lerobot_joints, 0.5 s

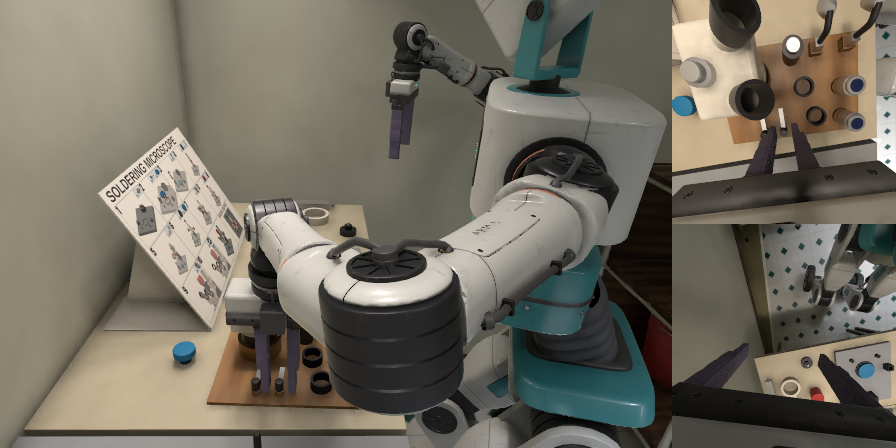R joints 83 77 -55 120 -76 115 -134, 338 -359 219, 0 0 -100, 0 100 0, 128. L joints 97 69 -109 122 -95 78 -19, 369 301 32, 0 0 -100, -95 -31 0, 27. Torso joints 280. Base. Camera 143 756 535, 28 -86 -43, -95 -32 3
{"right_j1.pos": 83.4, "right_j2.pos": 76.9, "right_j3.pos": -55.1, "right_j4.pos": 120.2, "right_j5.pos": -76.1, "right_j6.pos": 115.1, "right_j7.pos": -134.0, "right_grip.pos": 100, "left_j1.pos": 96.6, "left_j2.pos": 69.1, "left_j3.pos": -108.6, "left_j4.pos": 122.3, "left_j5.pos": -94.7, "left_j6.pos": 78.2, "left_j7.pos": -18.7, "left_grip.pos": 21, "t1.pos": 280.5, "forward.pos": 0.0, "left.pos": 0.0, "turn_left.pos": 0.0}

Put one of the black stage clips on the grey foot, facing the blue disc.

{"right_j1.pos": 83.4, "right_j2.pos": 77.0, "right_j3.pos": -55.1, "right_j4.pos": 120.3, "right_j5.pos": -76.0, "right_j6.pos": 115.1, "right_j7.pos": -134.1, "right_grip.pos": 100, "left_j1.pos": 98.1, "left_j2.pos": 69.5, "left_j3.pos": -107.4, "left_j4.pos": 123.0, "left_j5.pos": -93.0, "left_j6.pos": 80.2, "left_j7.pos": -18.7, "left_grip.pos": 0, "t1.pos": 280.5, "forward.pos": -0.1, "left.pos": 0.0, "turn_left.pos": 0.0}
